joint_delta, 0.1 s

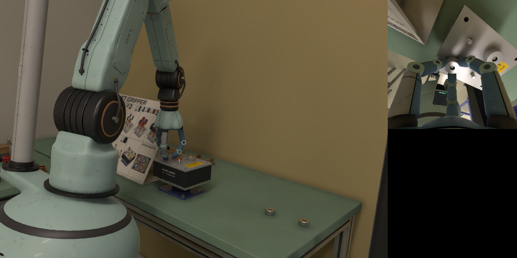R joints -20 13 127 -6 31 114, 336 129 123, 1 0 -100, 2 -100 0, 23, tips 0 -20 146, 17 9 146, -17 9 146. Torso joints 268. Base. Camera -477 -728 472, 72 66 -22, 68 -73 5

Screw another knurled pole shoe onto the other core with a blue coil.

R499500500497500618485t500514494i484491491m517490491 B500500500
